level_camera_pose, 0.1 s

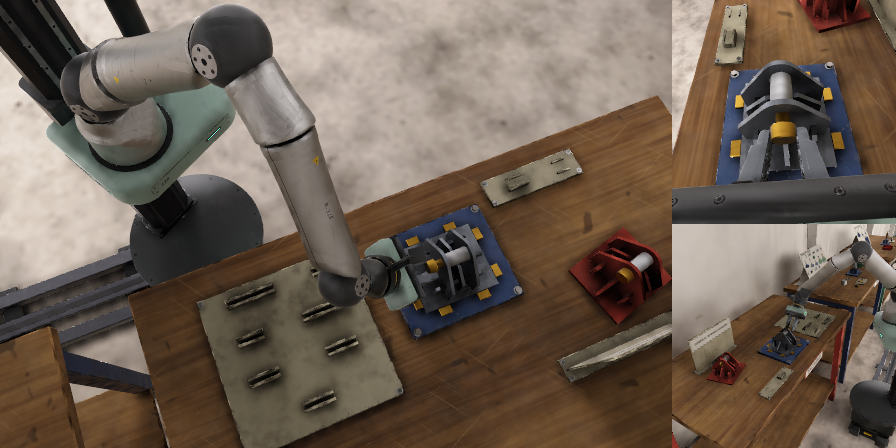R 165 960 265, 67 69 28, 38 0 -92, 25. Camera 1045, 0 94 34, 100 0 0
R541740316567569528538500408025

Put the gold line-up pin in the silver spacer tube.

R542740317568568528538500408000
